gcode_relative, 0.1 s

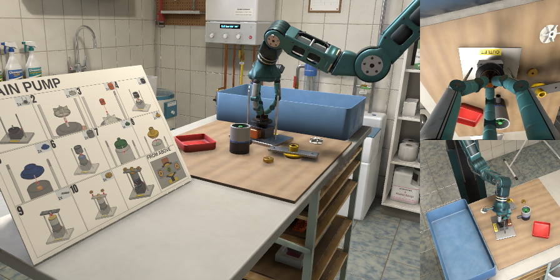R 551 165 103, 0 0 -100, -89 45 0, 8, tips 0 -11 151, 10 6 152, -12 7 152. Base. Camera -196 1160 371, 67 -68 -29, -71 -70 2

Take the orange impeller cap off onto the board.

G91 G1 X-0.1 Y0.1 Z0.8 A0.0 B0.0 C0.0 S6.6
M100 (thumb) 0.0 2.0 -1.0
M100 (index) -2.0 -2.0 -2.0
M100 (middle) 3.1 -2.1 -3.0
